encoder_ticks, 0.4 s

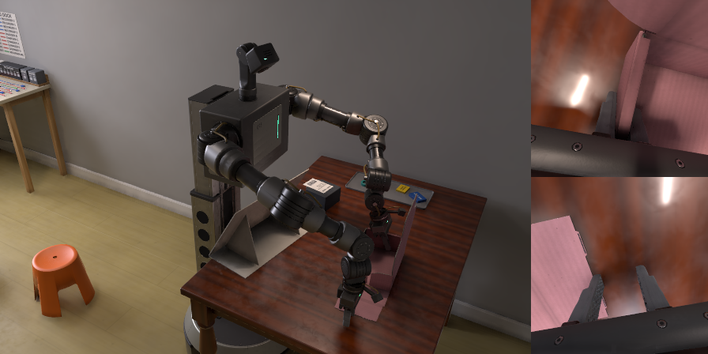R joints 85 23 -125 64 -56 10 -46, 605 -304 13, 0 -4 -100, 5 -100 4, 44. L joints 80 12 -113 80 -57 -27 -18, 606 116 22, 38 3 -92, 8 -100 0, 10. Torso joints 744. Base. Camera 922 -1431 1184, -42 76 -50, 87 49 1
3019,2304,624,2778,1411,2159,1519,44,2962,2182,763,2962,1398,1745,1841,10,744,0,0,2048

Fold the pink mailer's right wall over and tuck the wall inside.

3040,2304,634,2799,1393,2162,1531,45,2952,2181,755,2958,1418,1723,1835,9,744,0,0,2048
